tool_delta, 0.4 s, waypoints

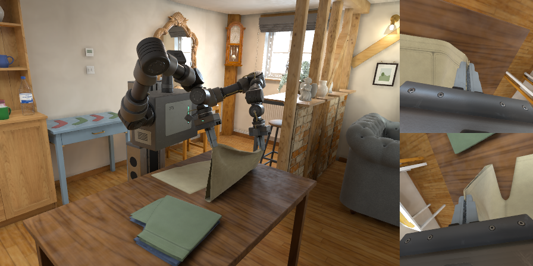R 69 349 1042, 30 92 -26, -68 40 61, 3. L 357 472 1371, 19 97 -17, 72 -25 -64, 4. Base. Camera 612, 1 28 96, 100 -3 0

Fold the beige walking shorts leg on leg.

R499500500500500500502 L500500500502500500496 B500500500
